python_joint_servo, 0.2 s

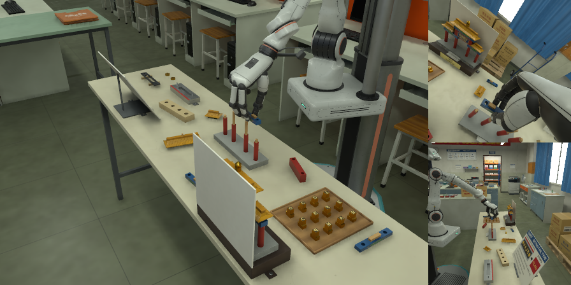R joints -43 1 123 -41 29 43, 479 348 183, 0 1 -100, 94 34 1, 15, tips 21 46 177, 34 82 178, 9 83 178, -14 60 79, -31 59 72. Torso joints 476. Base. Camera 788 1483 781, -14 -84 -52, -98 17 -2
arm.servo_j([-0.748, 0.022, 2.139, -0.712, 0.500, 0.747])
arm.gripper.move(0.015)
arm.move_thumb(0.021, 0.046, 0.177)
arm.move_index(0.034, 0.082, 0.178)
arm.move_middle(0.009, 0.083, 0.178)
arm.move_ring(-0.014, 0.060, 0.079)
arm.move_little(-0.031, 0.059, 0.072)
torso.move(0.476)
base.move(0.000, 0.000, 0.000)

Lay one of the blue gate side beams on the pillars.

arm.servo_j([-0.749, 0.033, 2.141, -0.713, 0.496, 0.751])
arm.gripper.move(0.000)
arm.move_thumb(0.023, 0.065, 0.172)
arm.move_index(0.032, 0.074, 0.175)
arm.move_middle(0.008, 0.076, 0.175)
arm.move_ring(-0.014, 0.061, 0.079)
arm.move_little(-0.030, 0.059, 0.072)
